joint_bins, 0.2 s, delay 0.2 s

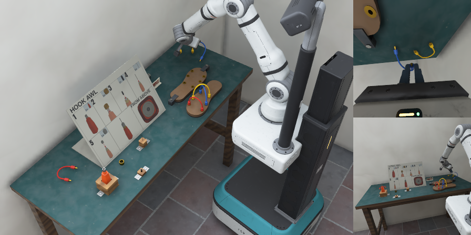R joints -9 32 107 123 -49 -51, 617 -51 95, 22 -60 -77, 97 25 9, 11. Torso joints 430. Base. Camera -571 1290 1486, 48 -49 -73, -73 -69 -2

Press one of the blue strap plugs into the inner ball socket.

128 142 123 128 125 138 0 128 128 128 128
